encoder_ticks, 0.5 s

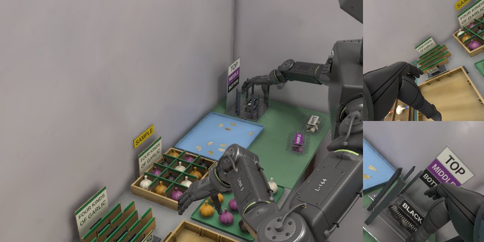R joints -8 54 23 43 110 -40 -73, 368 -715 74, 29 -7 -96, 94 -20 29, 81, tips 11 -16 100, 18 91 103, 3 95 103, -11 95 99, -24 93 82. L joints 56 60 -78 133 30 -78 76, 436 180 199, 0 0 -100, -100 0 0, 81, tips 13 10 103, 18 -89 104, 3 -90 105, -11 -90 102, -24 -88 86. Torso joints 830. Base. Camera 264 1099 1033, 20 -83 -52, -98 -22 -3
1960,2663,2315,2535,3296,1596,1219,81,11,-16,100,18,91,103,3,95,103,-11,95,99,-24,93,82,2684,2730,1164,3562,2391,1162,2913,81,13,10,103,18,-89,104,3,-90,105,-11,-90,102,-24,-88,86,830,0,0,2048

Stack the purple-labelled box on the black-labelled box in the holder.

1591,2702,2519,2879,3247,1656,1500,81,13,-15,100,18,94,102,3,95,103,-11,95,99,-24,93,82,2684,2730,1164,3563,2391,1162,2914,81,13,10,103,18,-89,104,3,-90,105,-11,-90,102,-24,-88,86,830,0,0,2048
